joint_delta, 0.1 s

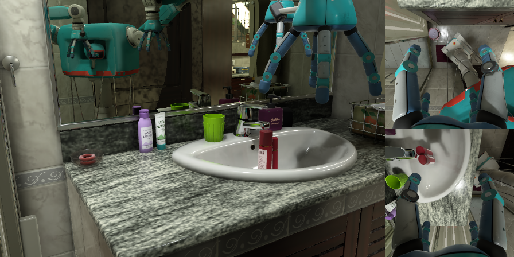R joints -11 127 11 102 -54 81 103, 352 -486 1282, 0 0 -100, 0 100 0, 126, tips 0 -73 123, 72 0 123, 0 72 123, -72 0 123. L joints 105 19 -66 102 -75 93 17, 285 -53 1250, 0 0 -100, 0 -100 0, 126, tips 0 73 123, 73 0 123, 0 -73 123, -73 0 123. Torso joints 620. Camera 325 455 1315, 26 -93 -25, -96 -27 -1

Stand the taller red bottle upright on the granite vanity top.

Rt500501500i499500500m500499500r501500500 L500499500500500500500500
